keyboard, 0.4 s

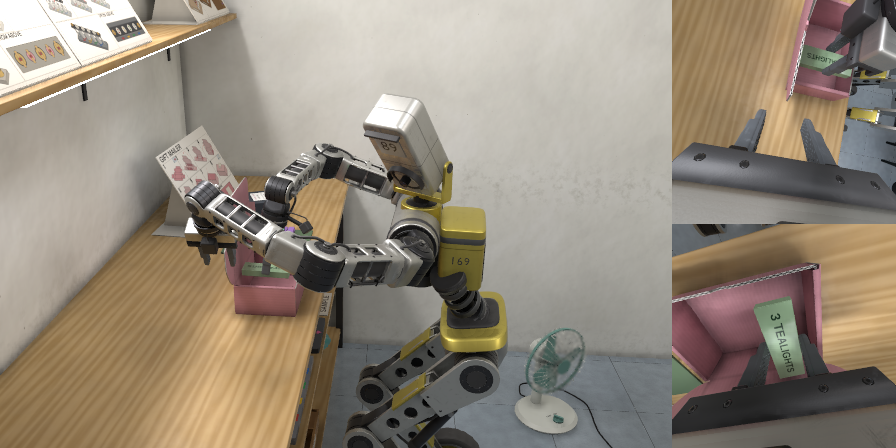R -173 749 1574, -17 98 2, -8 1 -100, 41. L -267 665 1429, 4 88 47, 100 1 -9, 49. Base. Camera 863, 0 37 93, 100 0 0

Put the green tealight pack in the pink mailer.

R> a2 f36 x3
